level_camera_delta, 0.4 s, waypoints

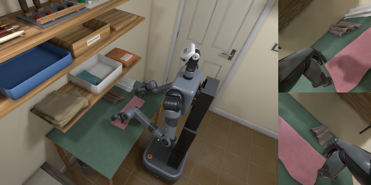R 89 1279 1231, -5 100 3, -92 -6 39, 48, tips 17 14 124, 27 79 125, 6 79 124, -15 79 121. L -94 1277 915, -4 100 3, 82 5 -56, 52, tips 17 -12 124, 27 -81 125, 6 -81 124, -16 -81 121. Base. Camera 1365, 5 71 70, 100 -7 0

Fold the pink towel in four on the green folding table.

R499500500500500500500t500500500i500500500m500500500r500500500 L500500500500500500501t500500499i500499500m500500500r500500500 B511500500
